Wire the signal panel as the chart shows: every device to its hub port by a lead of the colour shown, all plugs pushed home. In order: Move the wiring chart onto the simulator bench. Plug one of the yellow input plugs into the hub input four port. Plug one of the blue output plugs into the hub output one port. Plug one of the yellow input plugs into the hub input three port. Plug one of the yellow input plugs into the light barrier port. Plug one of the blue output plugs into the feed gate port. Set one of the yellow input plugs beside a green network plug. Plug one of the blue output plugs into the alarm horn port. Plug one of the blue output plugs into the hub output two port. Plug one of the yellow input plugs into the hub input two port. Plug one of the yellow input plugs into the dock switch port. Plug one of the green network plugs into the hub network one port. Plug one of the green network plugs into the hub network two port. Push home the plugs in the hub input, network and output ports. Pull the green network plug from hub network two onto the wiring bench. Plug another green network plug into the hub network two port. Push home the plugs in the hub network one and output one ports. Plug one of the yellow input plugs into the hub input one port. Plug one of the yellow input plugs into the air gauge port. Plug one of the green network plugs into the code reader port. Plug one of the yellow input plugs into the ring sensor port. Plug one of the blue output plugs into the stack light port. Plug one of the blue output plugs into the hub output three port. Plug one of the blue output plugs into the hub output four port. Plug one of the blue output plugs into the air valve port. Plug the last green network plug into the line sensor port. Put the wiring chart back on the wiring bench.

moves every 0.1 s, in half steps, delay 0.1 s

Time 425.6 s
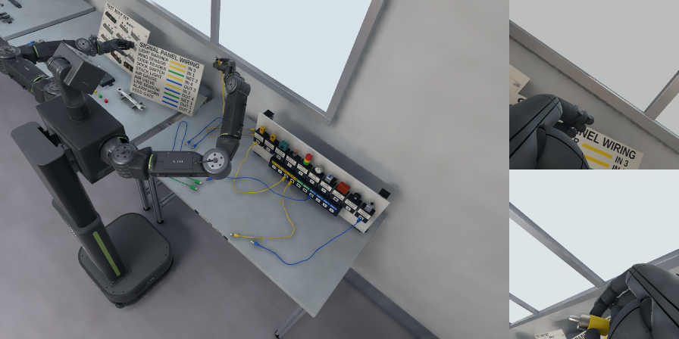C552 R486700534418508556557517580002t511528591i516548592m505538552r492536547l482535542e494724423 L377750611596526488487500401081t513510603i518411604m503410605r489410602l476412586e277731543

hold
hold
hold
hold
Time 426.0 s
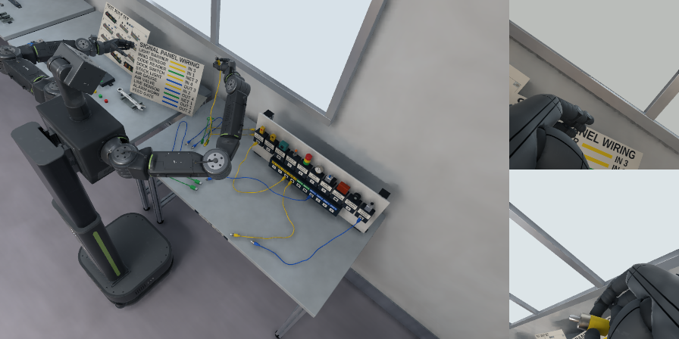C552 R486700534418508556557517580002t512528591i516548592m505538552r492536547l482535542e494724423 L377750610596526488487500401081t513510603i518411604m503410605r489410602l476412586e277731543

hold
hold
hold
hold
